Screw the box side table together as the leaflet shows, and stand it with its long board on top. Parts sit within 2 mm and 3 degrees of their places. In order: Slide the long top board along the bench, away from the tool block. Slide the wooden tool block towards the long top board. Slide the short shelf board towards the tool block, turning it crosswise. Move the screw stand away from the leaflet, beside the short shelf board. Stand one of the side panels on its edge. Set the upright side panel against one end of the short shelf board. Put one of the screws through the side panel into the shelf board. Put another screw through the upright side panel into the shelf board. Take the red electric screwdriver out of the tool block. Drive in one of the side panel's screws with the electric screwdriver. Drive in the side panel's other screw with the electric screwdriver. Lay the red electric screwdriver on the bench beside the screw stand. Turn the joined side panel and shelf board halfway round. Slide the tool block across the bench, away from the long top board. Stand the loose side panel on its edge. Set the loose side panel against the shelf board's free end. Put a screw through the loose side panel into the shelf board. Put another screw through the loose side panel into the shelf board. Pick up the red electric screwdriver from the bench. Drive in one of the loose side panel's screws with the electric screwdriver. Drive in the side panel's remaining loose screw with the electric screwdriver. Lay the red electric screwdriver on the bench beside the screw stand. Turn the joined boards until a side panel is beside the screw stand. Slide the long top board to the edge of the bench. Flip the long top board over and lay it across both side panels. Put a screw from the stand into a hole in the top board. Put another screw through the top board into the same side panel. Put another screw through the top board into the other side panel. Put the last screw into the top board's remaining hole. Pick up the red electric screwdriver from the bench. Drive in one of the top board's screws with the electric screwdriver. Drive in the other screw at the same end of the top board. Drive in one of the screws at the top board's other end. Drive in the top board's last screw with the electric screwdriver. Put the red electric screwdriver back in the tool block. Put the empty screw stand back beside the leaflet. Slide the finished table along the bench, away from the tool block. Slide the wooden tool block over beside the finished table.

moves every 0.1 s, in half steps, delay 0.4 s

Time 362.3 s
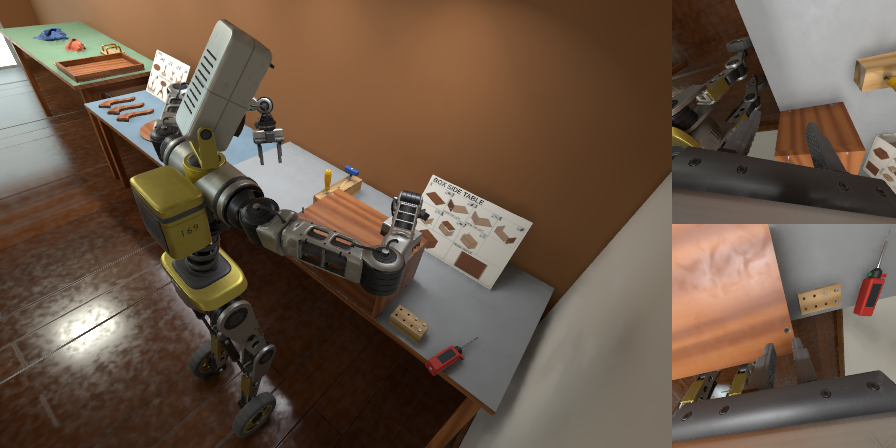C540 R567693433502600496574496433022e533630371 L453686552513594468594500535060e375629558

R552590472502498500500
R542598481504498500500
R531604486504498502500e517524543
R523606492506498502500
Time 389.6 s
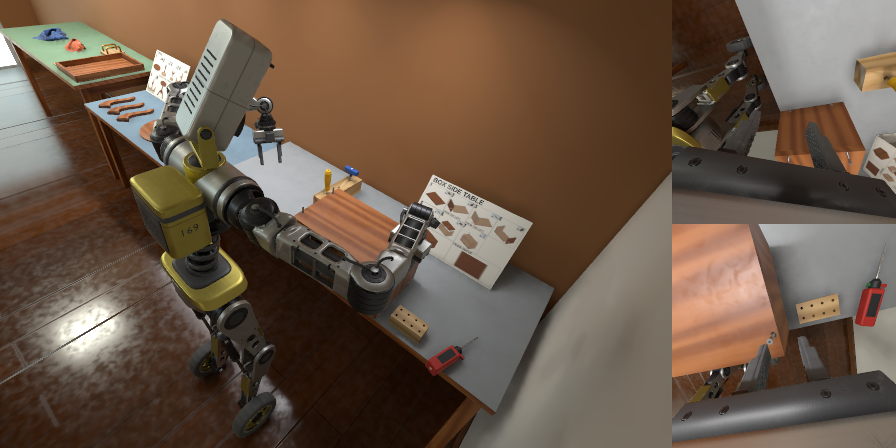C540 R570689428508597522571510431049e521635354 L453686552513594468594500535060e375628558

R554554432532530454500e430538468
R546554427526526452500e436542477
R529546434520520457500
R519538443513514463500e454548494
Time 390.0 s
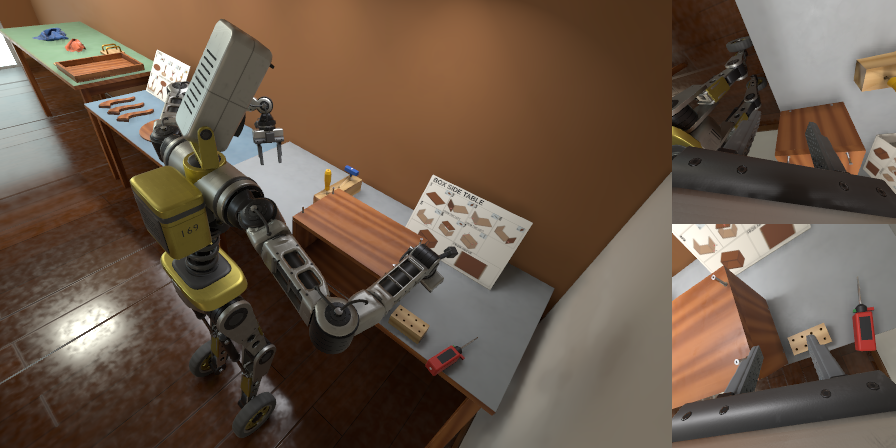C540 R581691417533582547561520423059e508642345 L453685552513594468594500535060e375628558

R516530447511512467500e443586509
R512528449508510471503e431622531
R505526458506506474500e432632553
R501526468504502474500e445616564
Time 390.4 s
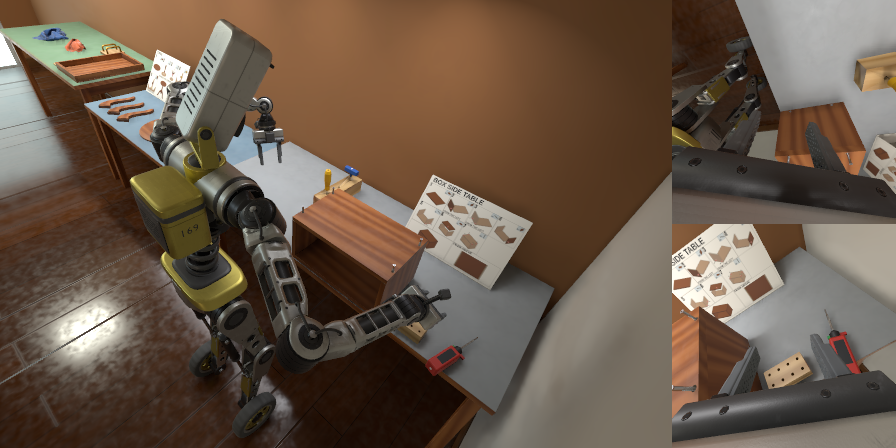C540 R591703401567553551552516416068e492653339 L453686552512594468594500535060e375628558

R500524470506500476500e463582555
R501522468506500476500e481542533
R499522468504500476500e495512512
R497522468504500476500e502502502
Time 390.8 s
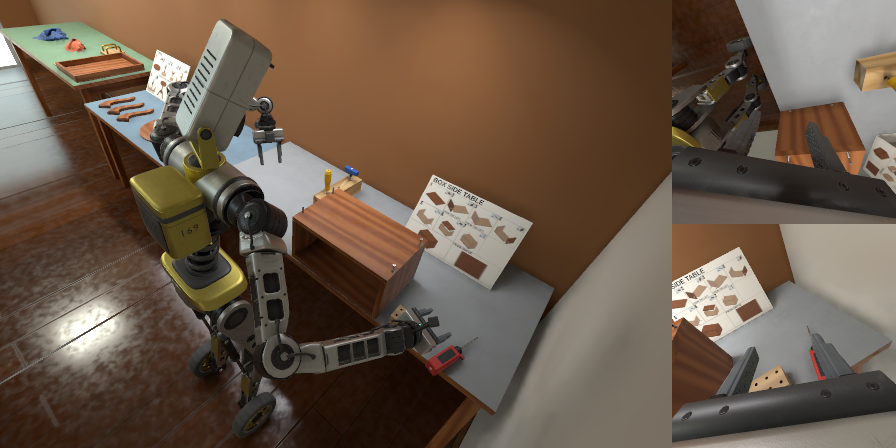C540 R593709391580534550549511414071e479679349 L453686551513594468594500535060e375628558

R497520466504500476500e508504505
R497518464504500474500e513510511
R497518466504500474500e516514519
R498514476503500482500
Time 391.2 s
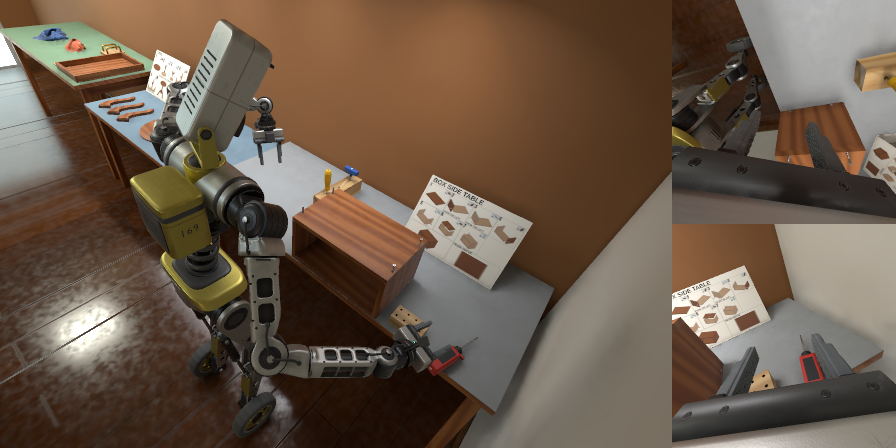C540 R592714385584518551551507414071e477685354 L453685552513594468594500535060e375628558

hold
hold
hold
R498506500e500504498 L500506500e500506500
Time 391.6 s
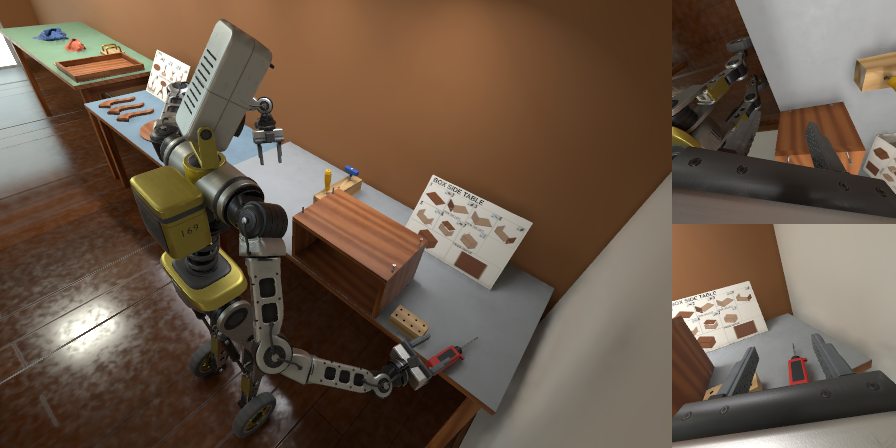C540 R591719377586501551551500414071e480687357 L453685552513594468594500535060e375628558

R498518500e500516498 L500516500e500518500
R500532500e500530498 L500532500e500532500
R502544500e504542502 L500544500e500542500
R500552500e506546504 L500552500e500544500
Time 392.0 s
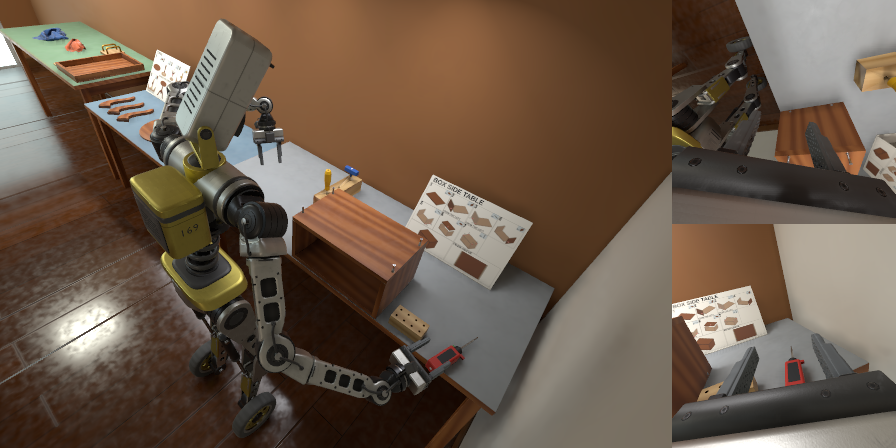C540 R592719377586500551551500414071e480688357 L453686552512594468594500535060e375629558

R500546500e502544502 L500546500e500542500
R500544500e500544500 L500544500e500542500
R500544500e500544500 L500542500e500544500
R500544500e500544500 L500544500e500544500
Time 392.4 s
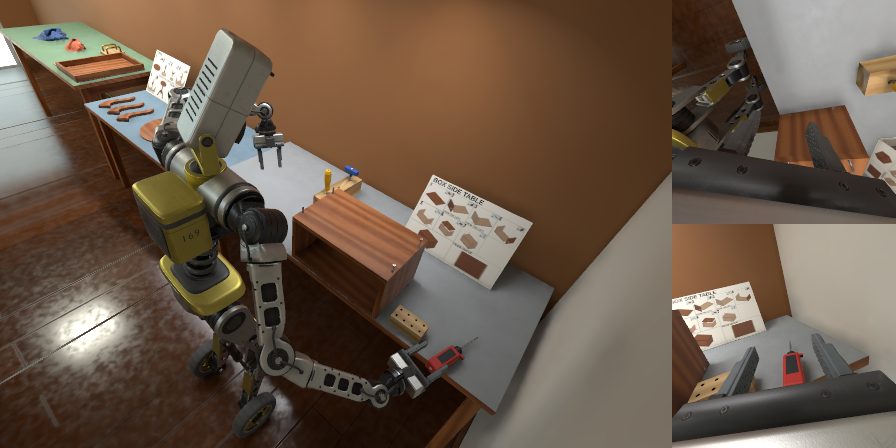C540 R592727377586500551551500414071e480696358 L453693552513594468594500535060e375637558

R500540500e500542500 L500542500e500542500
R500540500e500540500 L500540500e500540500
R500540500e500540500 L500538500e500540500
R500532500e498538496 L500532500e500538500
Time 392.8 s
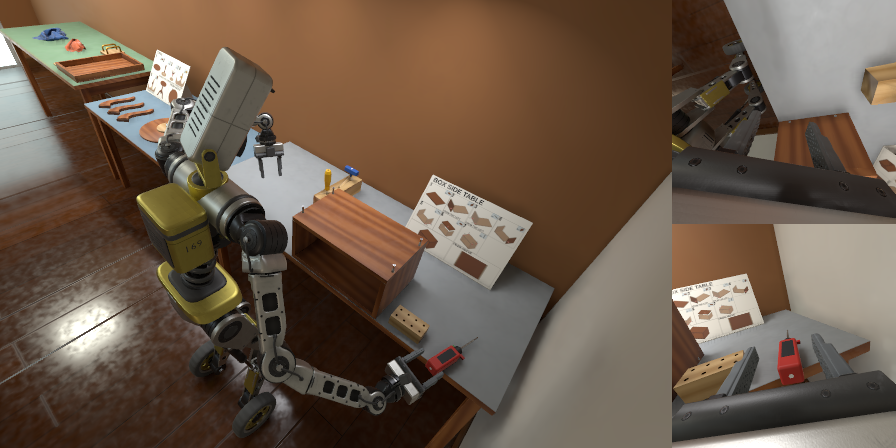C540 R591737377586500551551500414071e481705358 L453703552513594468594500535060e375646558

R500518500e495528492 L500520500e498528500
hold
hold
hold
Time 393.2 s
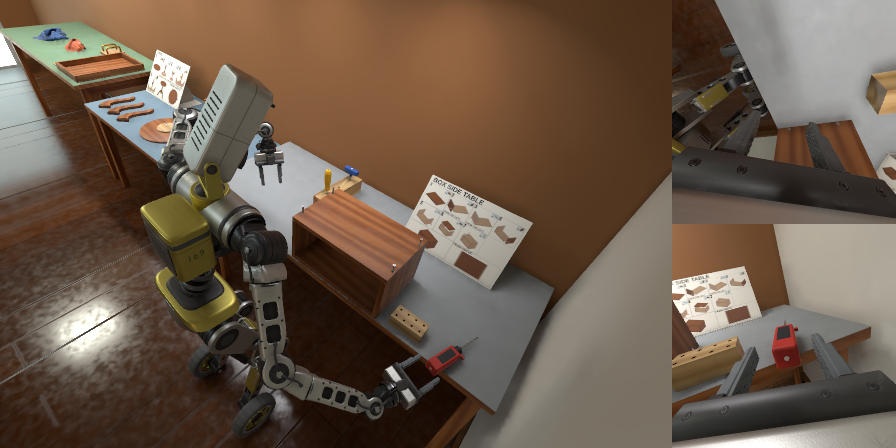C540 R591744377586500551551500414071e480712358 L453711552512594468594500535060e375653558

hold
hold
R518472473489494507500 L500500500
R536444449479490512500
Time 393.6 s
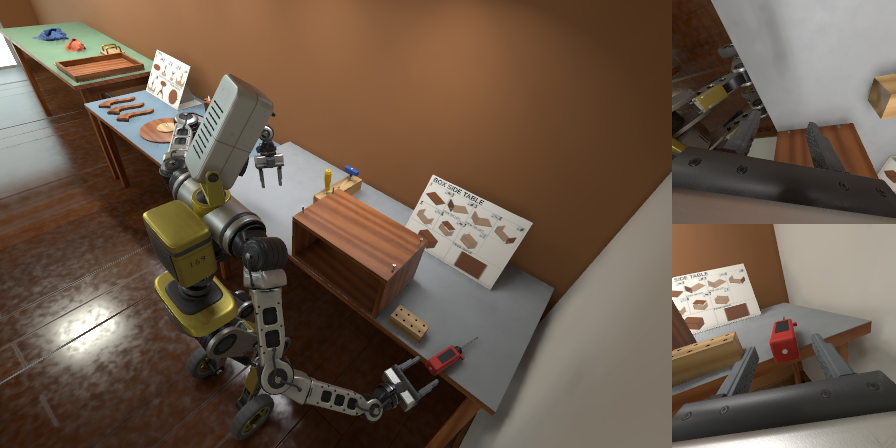C540 R591746377586500551551500414071e480715357 L453713552513594468594500535060e375656558

R548426448475490516500
R551426462474492518500
R556418482475492516500
R556420501475492516500
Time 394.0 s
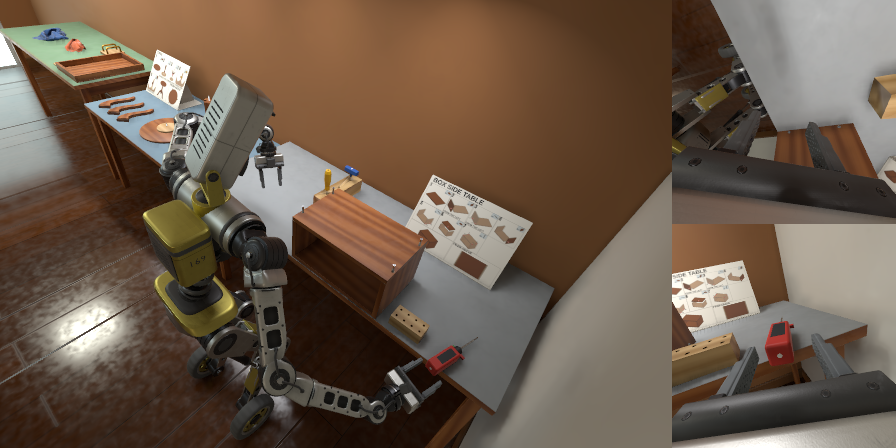C540 R595740371584507554555496416071e484707350 L453713552512594468594500535060e375656558

R559424521475492516500
R559428537477494514500
R556438555479494512500
R551448568481494512500
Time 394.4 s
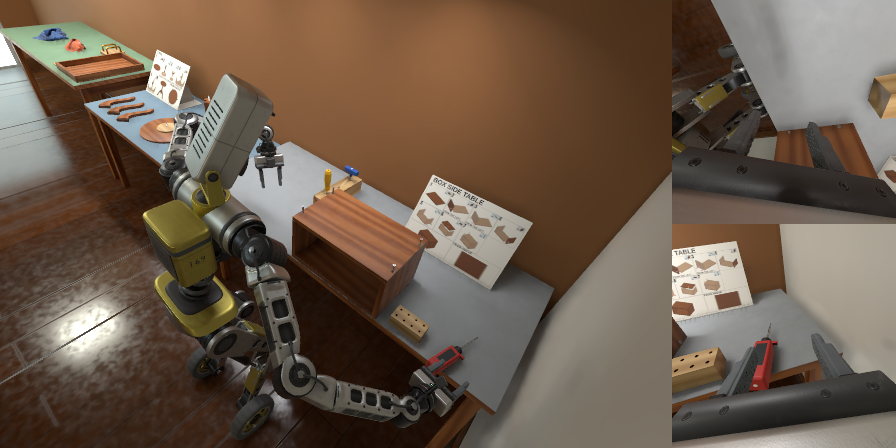C540 R605726366579526556560489421071e492690343 L453713552512594468594500535060e375656558

R544460582483496513500
R539470589485496511500
R532478597487496509500
R528486601489496507500
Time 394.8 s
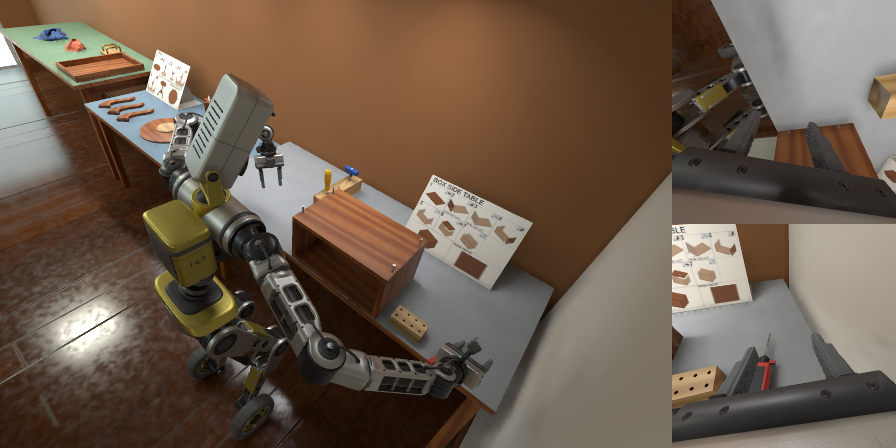C540 R619710377571545554567482428071e510667345 L453713552512594468594500535060e375656558

R520494604491496507500
R513502605493494507500
R506510605495494508500
R500518604497496508500
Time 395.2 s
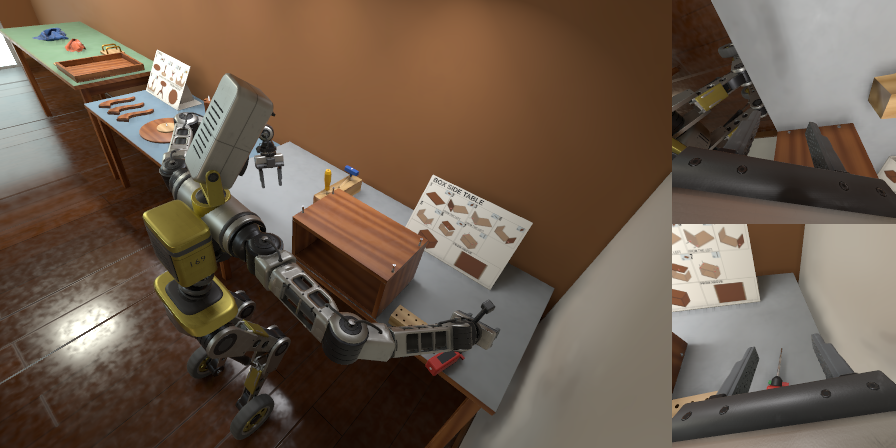C540 R626705398566555551570480432071e521662354 L453713552512594468594500535060e375656558

R494522604497496508500e534498549
R489526605497494508500e534496551
R484530603499494508500e530500551
R482530595499494508500e524502548
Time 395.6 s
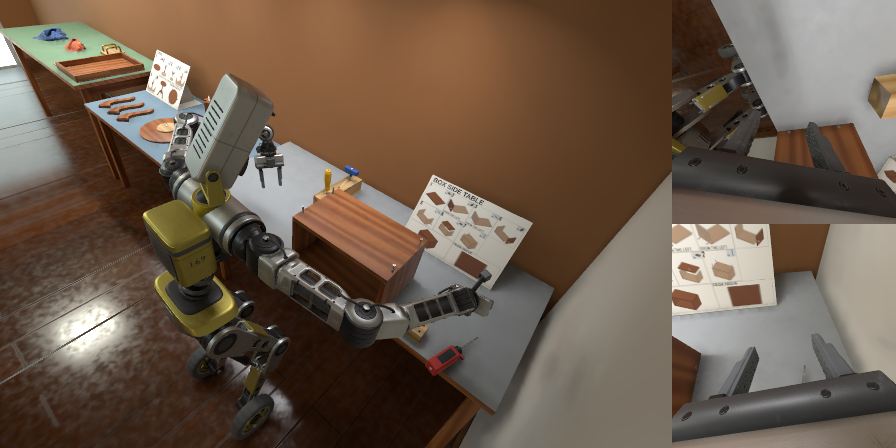C540 R628707421560561552574482435071e529663364 L453713552512594468594500535060e375656558

R489518559
R496504520
hold
R500500498
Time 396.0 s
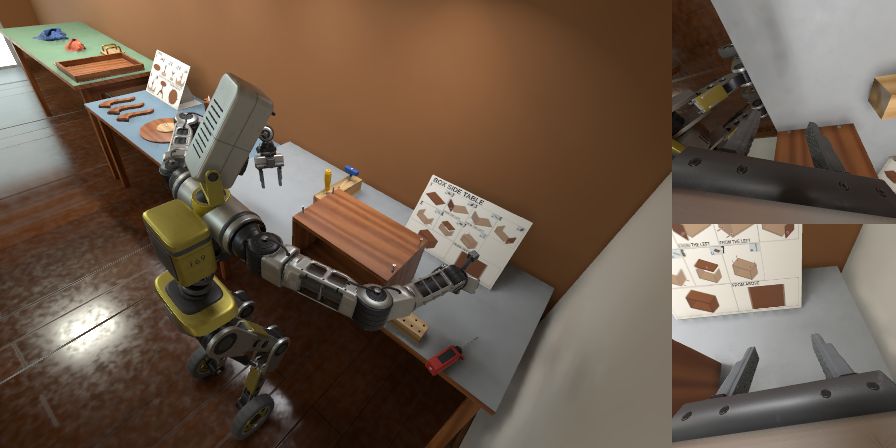C540 R625713443554565553578486439071e536663375 L453714552512594468594500535060e375656558

R502504498502502498500
R519516488513510485500
R536528473526520472500
R541520459531524466500
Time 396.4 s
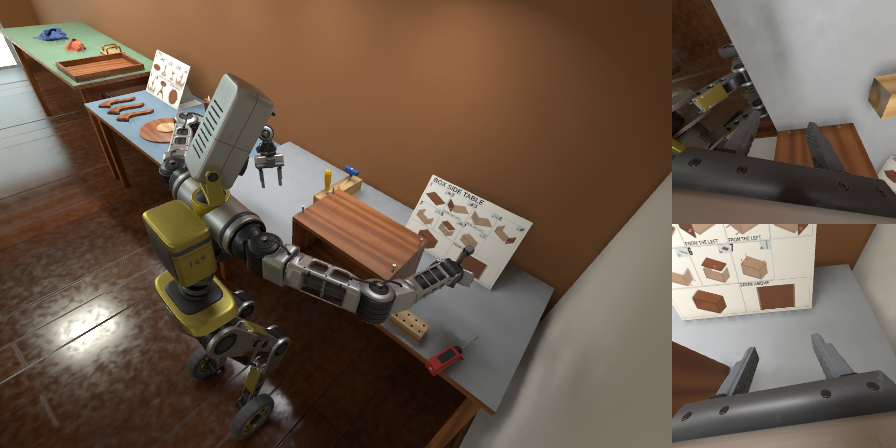C540 R625714445554565554578486439071e536663377 L453713552512594468594500535060e375656558

R538502451529524464500e488534481
R533484436529522462500
R528476424531522460500
R515468417533518459500
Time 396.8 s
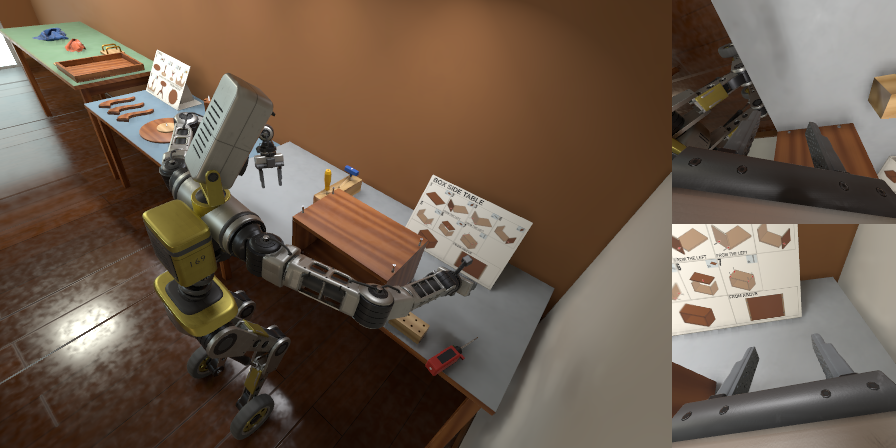C540 R631718440570547555567484428071e535667374 L453713552512594468594500535060e375656558

R501464408531516458500
R486468407529510460500
R473474410527506462500
R459486414523502468500
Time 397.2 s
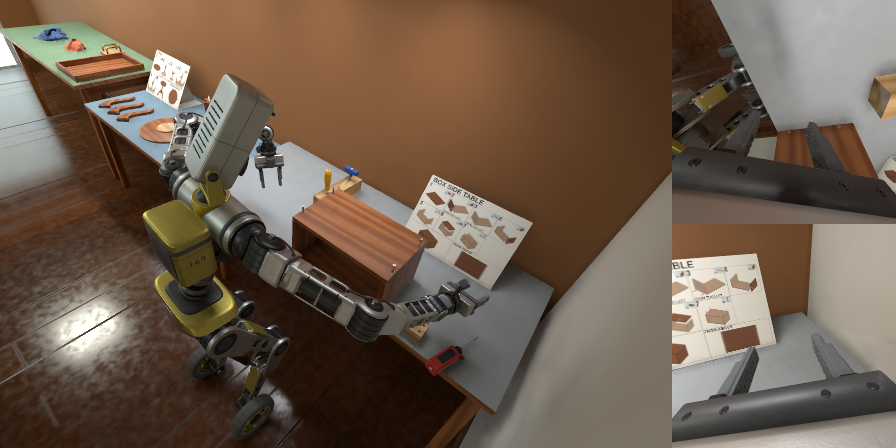C540 R636714428585517550552484416071e532672371 L453713552512594468594500535060e375656558

R448500422518498475500
R441522431513494485500
R441542441508490495500
R442558453503490506500
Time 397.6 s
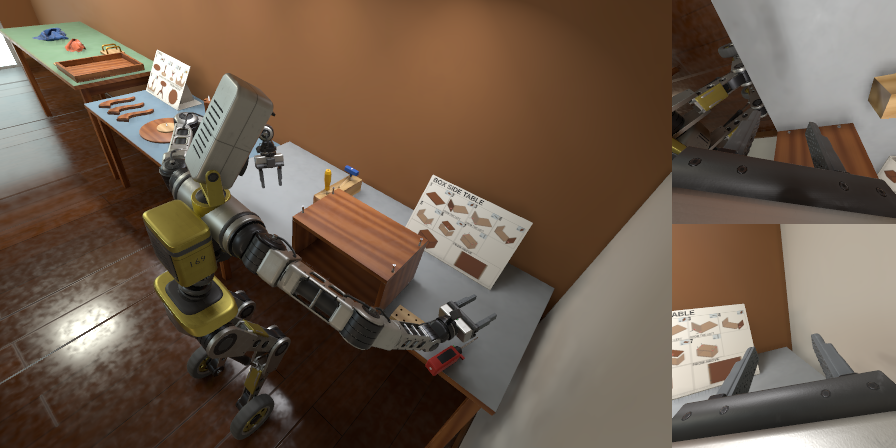C540 R630708406588479544542489410071e529673365 L453713552512594468594500535060e375656558

R445570463499492514500
R448580470494494522500
R450584474492496525500
R450586474492496527500
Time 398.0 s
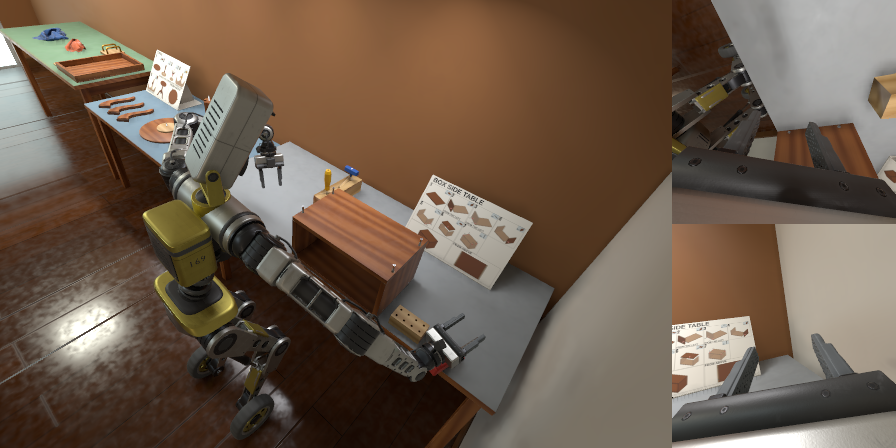C540 R618716392584473547547493412071e526675362 L453713552512594468594500535060e375656558

R450586476490498529500
R465562483492498521500
R487526493
R498506500500500502500
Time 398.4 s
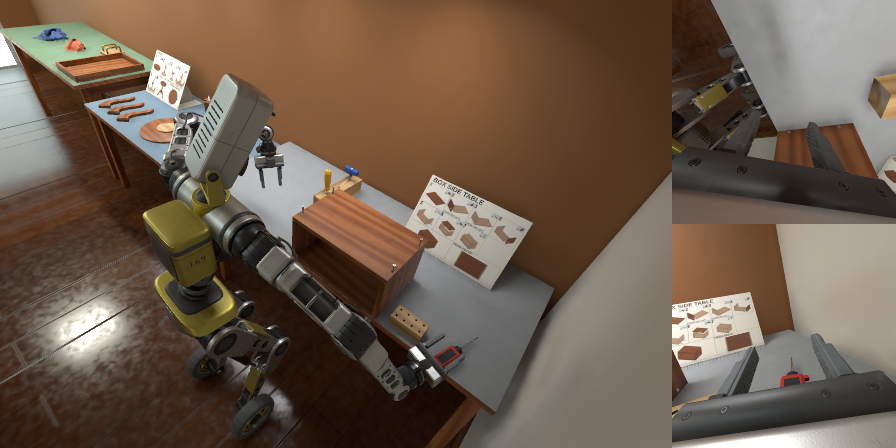C540 R606733386585490552552498414071e525676360 L453713552513594468594500535060e375656558

hold
R502500500500500500497
R512514505
R523536514500502500497
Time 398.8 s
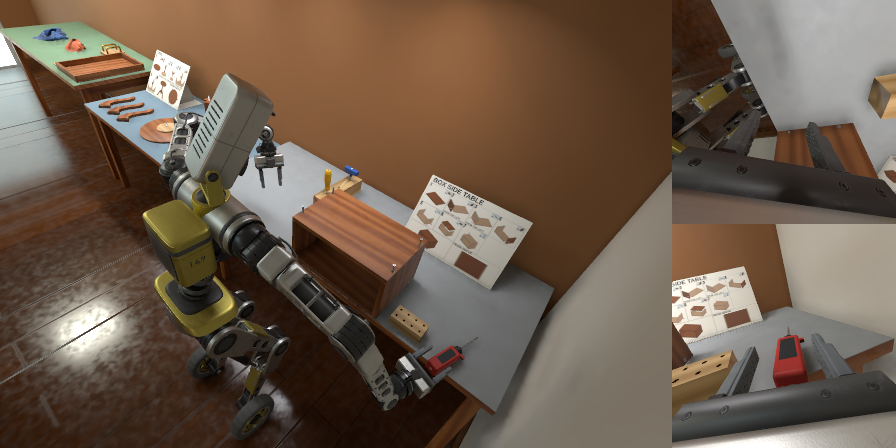C540 R602741384585500552552500415071e524676360 L453713552512594468594500535060e375656558

R532542521
R536534521500502500494
R536520521500500500500
R533510519
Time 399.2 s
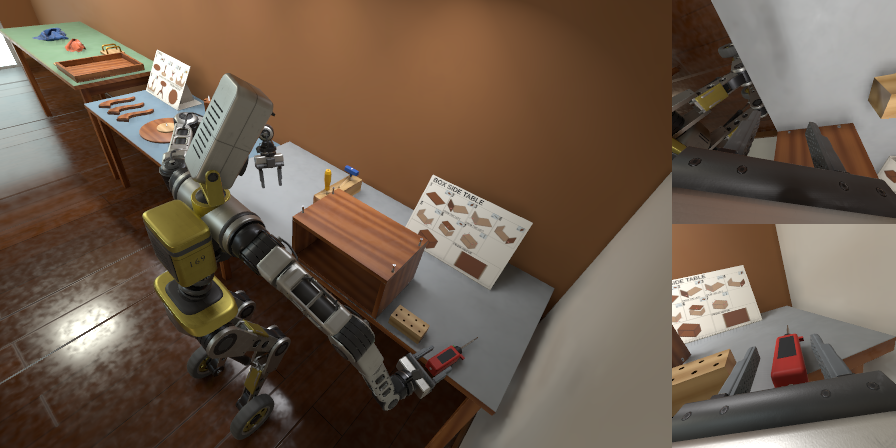C540 R603743385585500552552500415064e524678361 L453713552513594468594500535060e375656558

R523502512
R510500505
hold
R500500500500500500489
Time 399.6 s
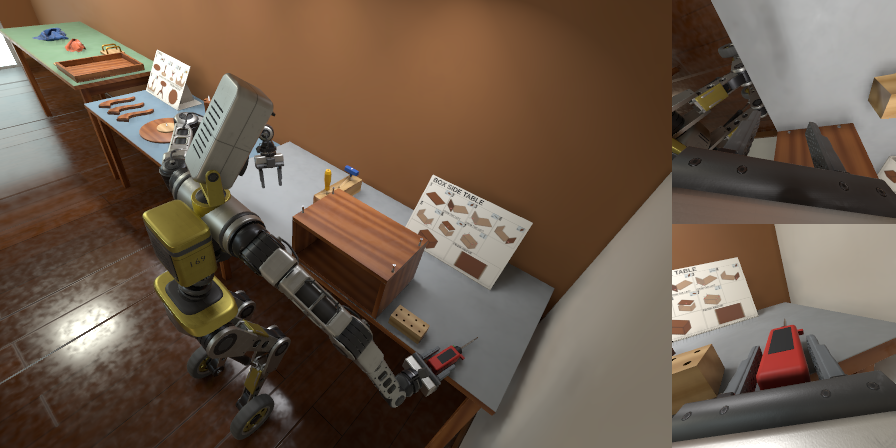C540 R611750389585500552552500415058e525688368 L453713552512594468594500535060e375656558

hold
hold
R498500500500500500460
R498500500500500500460
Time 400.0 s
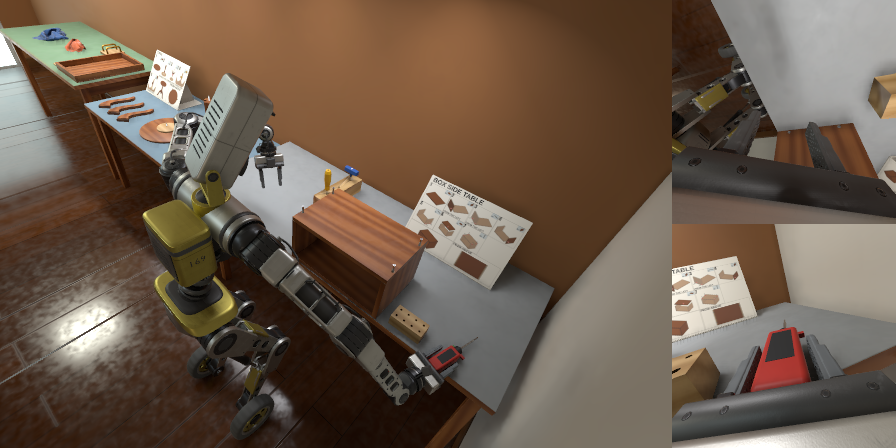C540 R613750390586500552552500414047e526690370 L453713552512594468594500535060e375656558

R500500500500500500490
R500500500500500500490
R500500500500500500490
hold
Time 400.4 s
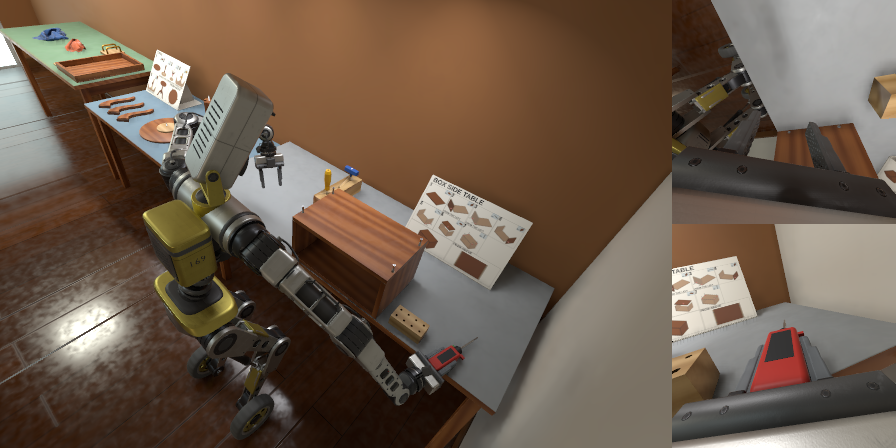C540 R613750391586500552552500414042e526690370 L453713552512594468594500535060e375656558

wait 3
R500498500 L500498500
R500490500e502486502 L500490500e500492500
R500474500e502472502 L500476500e500476500
R500456498e502458500 L498462500e500462500
R500446500e500446494 L498452500e500456500
R500446500e501444492 L500448500e500456500
R500454500e500454496 L500456500e500460500
R500460500e500462500 L500464500e500464500
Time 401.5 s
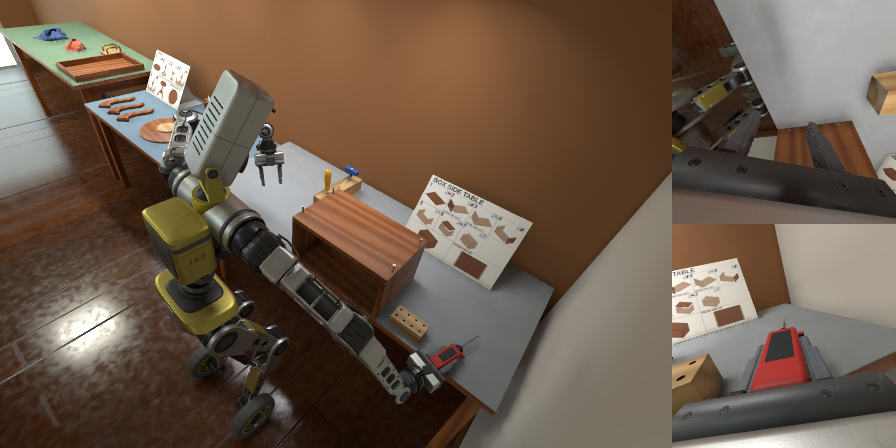C540 R613746391586500552552500414042e526688370 L453710552512594468594500535060e375654558

R500460502e500462500 L500464500e500462500
R500462500e500464500 L498464500e500462500
R500466500e500468502 L498468500e500466500
R500466500e498468502 L500468500e500466500
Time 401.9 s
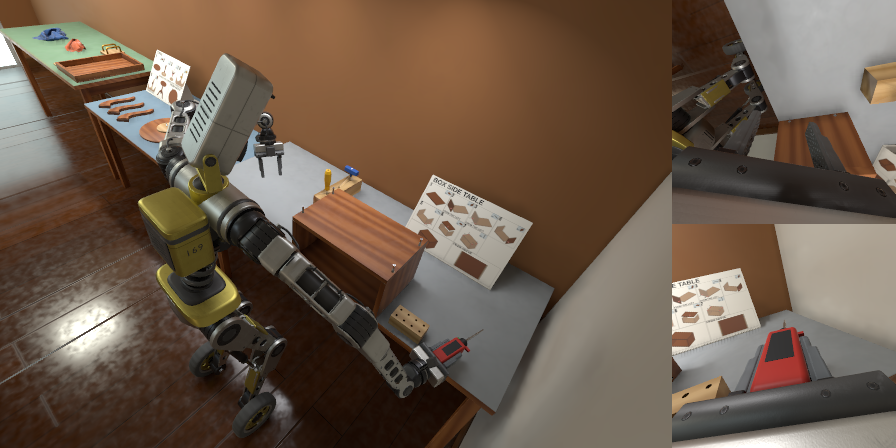C540 R613735391586500552552500414042e527675369 L453699552513594468594500535060e375643558

R498462500e498462500 L500462502e500464500
R498460500e500460500 L500460500e500462500
R500462500e500464502 L498466500e500462500
R500474500e499476510 L500476500e500466500
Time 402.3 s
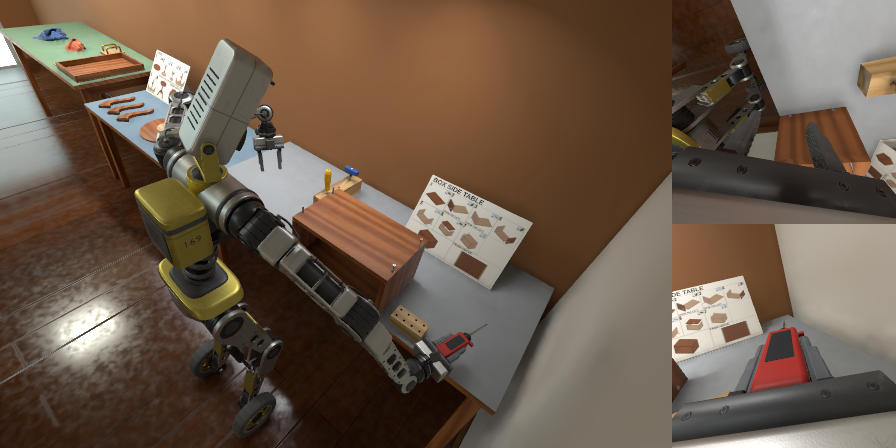C540 R613728391586500552552500414042e526667369 L453691551512594468594500535060e375635558

R500488500e497492508
hold
hold
hold
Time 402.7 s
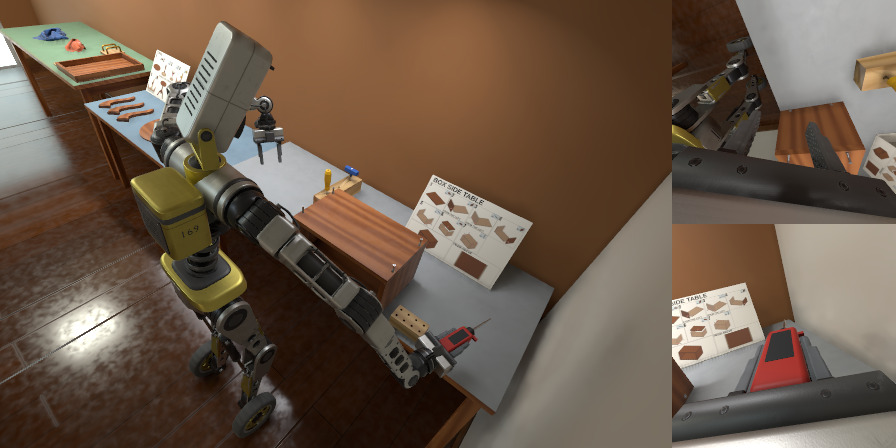C540 R613720390586500552552500414042e526660370 L453684552512594468594500535060e375627558

hold
R534498531497506508500
R565500563495512518500
R574496582494512524500
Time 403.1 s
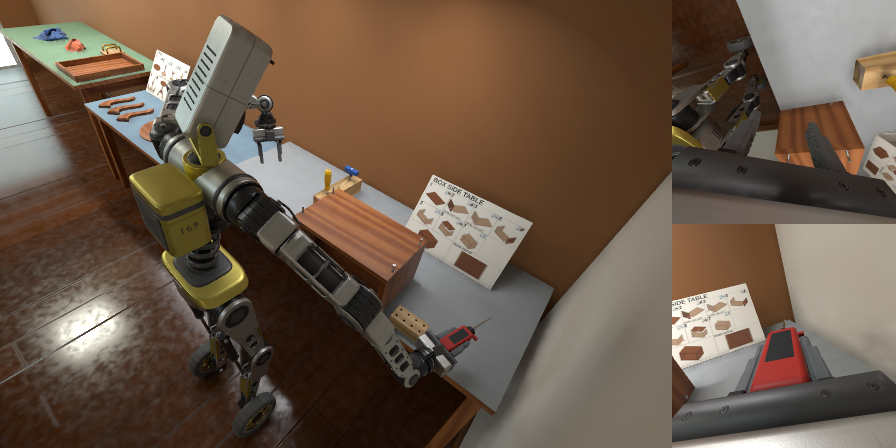C540 R613720391586500552552500414042e526661370 L453684552512594468594500535060e375626558

R563492585494508526500
R553484591494504526500
R545478594494502526500
R536470597492500525500
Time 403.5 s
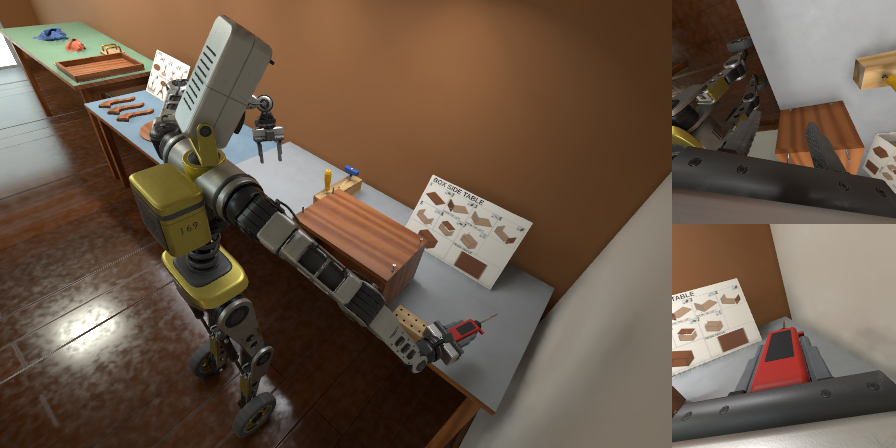C540 R624720401588511546546503411042e529659374 L453684552512594468594500535060e375626558

R528464599492496523500
R518458598492494523500
R508456597492492523500e523464536
R499454590492490523500e525446540
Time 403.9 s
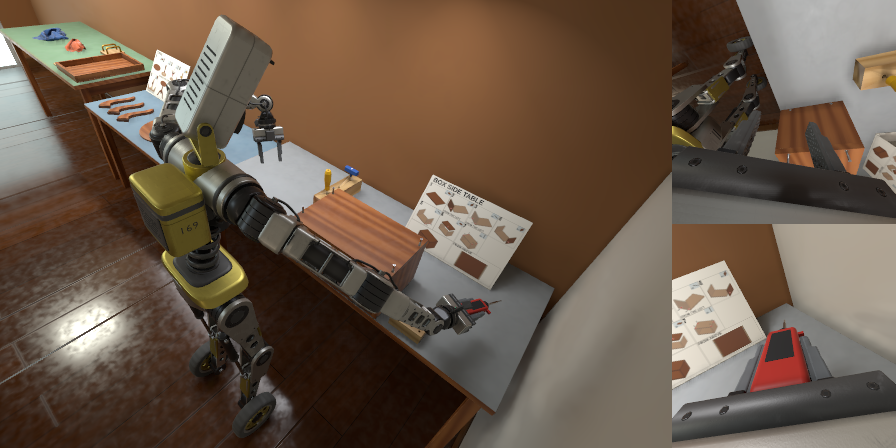C540 R634717421585530543543507410042e534654380 L453684552512594468594500535060e375626558

R494452580490488519500e523444540
R488444577488488519500
R482436579486486521500
R472428576484484523500
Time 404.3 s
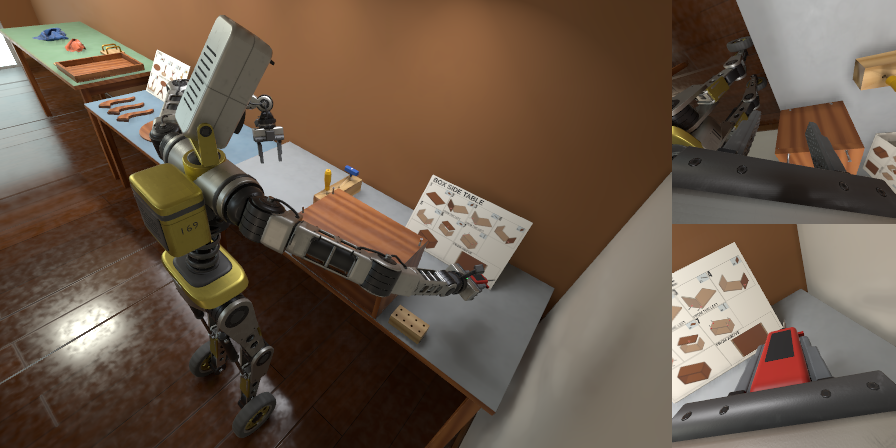C540 R637708441576547545546510412042e539646388 L453684552512594468594500535060e375626558

R464426571480482522500
R457422563478482522500
R449420554476482522500
R442418541472482524500
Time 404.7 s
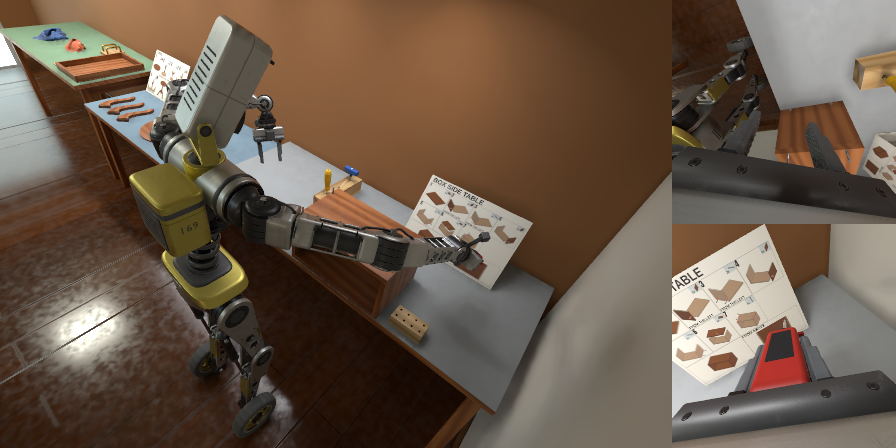C540 R633696458562564547554509416042e542635395 L453684552512594468594500535060e375626558

R437416529468482525500
R430416516466484525500
R425418506466486527500
R424420496466488529500
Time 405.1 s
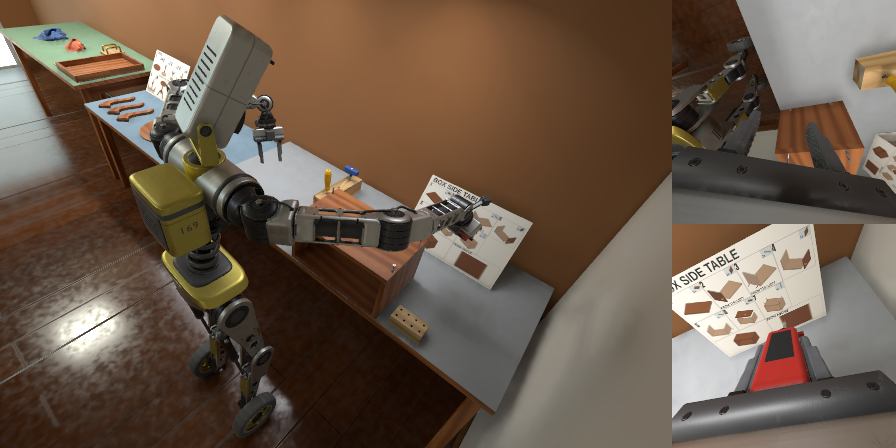C540 R622679469543581540564504423042e542625403 L453684552512594468594500535060e375626558

R421420490463488531500
R423430484465490531500
R429442482469494530500
R451476486480498520500
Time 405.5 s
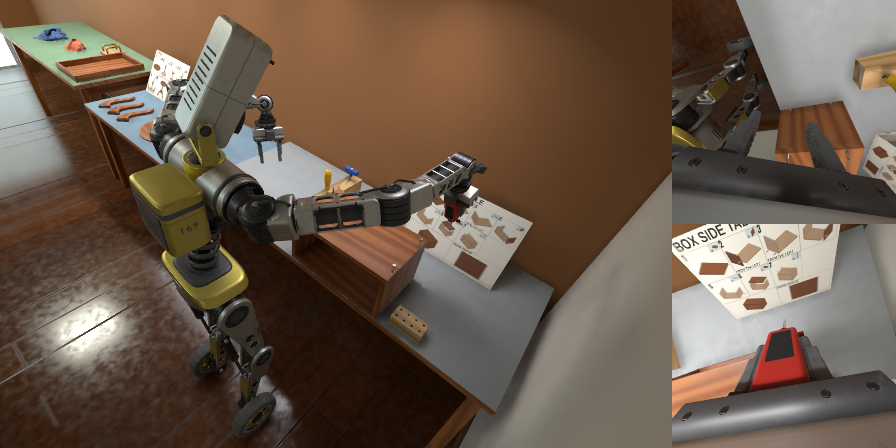C540 R609664471525594524570500429042e541616409 L453684552512594468594500535060e375626558

R474516494491500509500
R492532495498500504500
R500518498
hold
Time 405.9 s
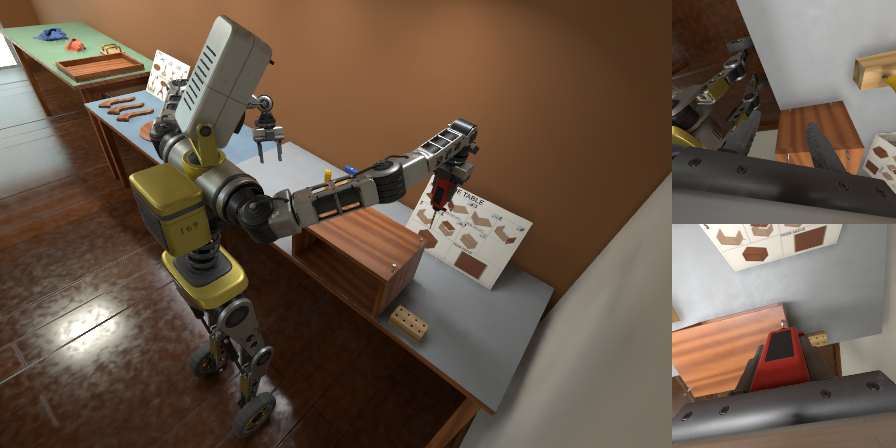C540 R593650468502600501575499434042e537608422 L453684552512594468594500535060e375626558

hold
R500500500
R500514500
R502526502
